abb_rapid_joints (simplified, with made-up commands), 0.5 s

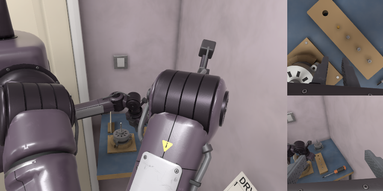R joints -14 55 55 139 -69 15 -92, 427 -248 504, 70 63 -33, 66 -75 -3, 110. L joints 15 8 -15 87 -23 -86 -127, 557 169 91, 26 12 -96, 27 -96 -5, 24. Torso joints 921. Base. Camera 48 -554 707, 54 73 -42, 81 -59 1
T_ROB_R: MoveAbsJ [-14.3,54.9,55.2,139.3,-68.9,14.8,-92.3], v10, fine, tool0;
T_ROB_R: g_MoveTo 110.0;
T_ROB_L: MoveAbsJ [14.9,8.2,-15.4,87.2,-23.2,-86.2,-127.2], v10, fine, tool0;
T_ROB_L: g_MoveTo 24.2;
Set_torso [921.2];
Set_base [0.0,0.0,0.0];

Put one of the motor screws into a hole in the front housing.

T_ROB_R: MoveAbsJ [-14.4,54.5,55.6,139.6,-69.1,14.8,-92.5], v10, fine, tool0;
T_ROB_L: MoveAbsJ [36.1,-0.8,-5.7,50.9,-23.5,-85.3,-143.9], v300, fine, tool0;
Set_torso [922.6];
Set_base [0.1,-0.1,0.0];
